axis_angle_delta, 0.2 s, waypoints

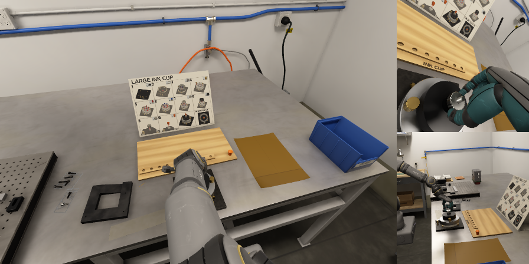R 412 27 109, 0 0 -100, 82 -58 0, 16, tips 13 20 104, 13 60 105, 5 37 61. Base. Camera 20 136 662, 73 -21 -65, -27 -96 0

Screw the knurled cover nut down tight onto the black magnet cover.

position: -0.1 0.1 -0.3; rotation: 0.00 0.00 1.00 25.0; gripper: 2.5; thumb: -0.1 -0.5 0.1; index: 0.0 0.6 0.1; middle: 0.0 0.0 0.1
base: 0.1 0.0 0.0
